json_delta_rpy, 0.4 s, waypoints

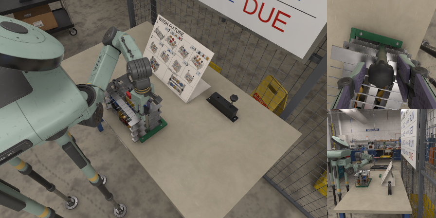R 424 -146 180, 0 0 -100, -97 -26 0, 48. Base. Camera 133 -619 958, 37 45 -81, 77 -64 0

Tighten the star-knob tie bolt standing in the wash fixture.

{"arm": {"position": {"x": -1.6, "y": -0.2, "z": 0.6}, "rotation": {"roll": 0.0, "pitch": 0.3, "yaw": 52.9}}, "base": {"forward": 0.0, "left": 0.1, "turn_left": 0.0}}
